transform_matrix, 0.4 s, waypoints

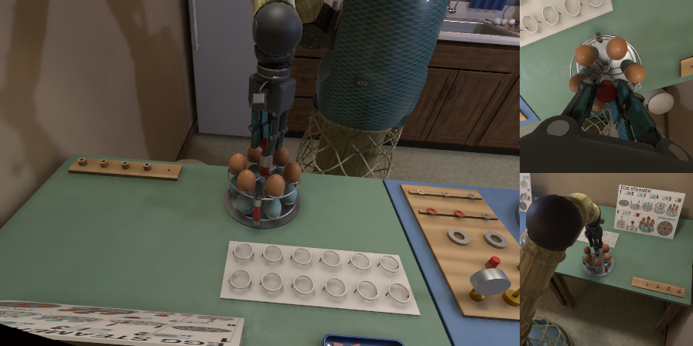R 677 -137 183, 0 0 -100, -23 -97 0, 29. Base. Camera 1211 59 541, -73 -28 -62, -41 91 6
matrix: 0.972 -0.235 -0.005 0.677 -0.235 -0.972 0.000 -0.137 -0.005 0.001 -1.000 0.183; gripper: 0.029
base: 0.000 0.000 0.000

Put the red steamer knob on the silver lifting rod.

matrix: 0.972 -0.235 -0.005 0.678 -0.235 -0.972 0.000 -0.136 -0.005 0.001 -1.000 0.181; gripper: 0.026
